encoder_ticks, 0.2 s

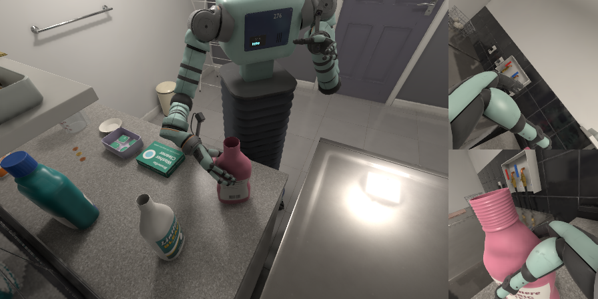R joints 13 28 13 96 91 -73 46, 509 -286 165, 17 85 -50, 98 -20 0, 81, tips 13 -11 103, 18 89 104, 3 89 106. L joints 28 10 -32 140 16 -73 144, 391 -21 421, 35 -92 17, -94 -34 5, 81, tips 13 10 103, 18 -89 104, 3 -89 105. Torso joints 396. Camera 892 -381 644, -68 14 -72, 26 96 -6
2198,2367,2193,3135,3087,1218,2572,81,13,-11,103,18,89,104,3,89,106,2364,2167,1688,3644,2226,1216,3681,81,13,10,103,18,-89,104,3,-89,105,396

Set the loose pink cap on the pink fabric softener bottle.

2197,2373,2196,3135,3094,1215,2573,81,13,-12,103,18,89,104,3,90,106,2368,2178,1684,3630,2229,1233,3672,81,13,10,103,18,-89,104,3,-89,105,396
